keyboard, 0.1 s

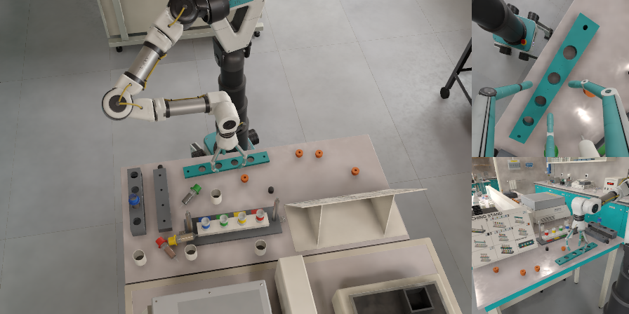R -23 1591 1038, -1 100 0, 24 0 -97, 88, tips 0 -50 200, 44 25 200, -43 25 200. Base. Camera 1624, 1 83 56, 100 -1 0

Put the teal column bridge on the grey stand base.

> f5
